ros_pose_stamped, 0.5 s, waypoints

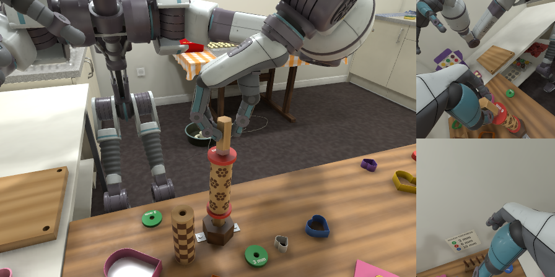R 653 -79 466, 35 69 -63, 90 -43 4, 119, tips 21 -14 152, 30 130 154, 6 130 155. L 641 169 300, 0 -1 -100, 25 97 -1, 18, tips 22 -38 153, 34 -79 155, 9 -74 153. Camera 1022 5 539, -80 28 -54, 32 95 1
right_pose: {position: {x: 0.6534, y: -0.0795, z: 0.4659}, orientation: {x: -0.759, y: -0.490, z: -0.372, w: 0.215}}
right_gripper: {position: 0.1190}
right_thumb: {thumb_x: 0.0213, thumb_y: -0.0135, thumb_z: 0.1519}
right_index: {index_x: 0.0299, index_y: 0.1296, index_z: 0.1536}
right_middle: {middle_x: 0.0057, middle_y: 0.1302, middle_z: 0.1545}
left_pose: {position: {x: 0.6408, y: 0.1695, z: 0.3003}, orientation: {x: 0.125, y: 0.992, z: -0.003, w: 0.003}}
left_gripper: {position: 0.0182}
left_thumb: {thumb_x: 0.0218, thumb_y: -0.0380, thumb_z: 0.1533}
left_index: {index_x: 0.0337, index_y: -0.0792, index_z: 0.1549}
left_middle: {middle_x: 0.0089, middle_y: -0.0741, middle_z: 0.1535}

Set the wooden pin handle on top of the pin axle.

right_pose: {position: {x: 0.6516, y: -0.0787, z: 0.4669}, orientation: {x: -0.758, y: -0.490, z: -0.372, w: 0.215}}
left_pose: {position: {x: 0.6395, y: 0.1698, z: 0.3008}, orientation: {x: -0.234, y: 0.972, z: -0.002, w: -0.001}}
left_gripper: {position: 0.0265}
left_thumb: {thumb_x: 0.0215, thumb_y: -0.0327, thumb_z: 0.1534}
left_index: {index_x: 0.0337, index_y: -0.0836, index_z: 0.1551}
left_middle: {middle_x: 0.0089, middle_y: -0.0792, middle_z: 0.1534}
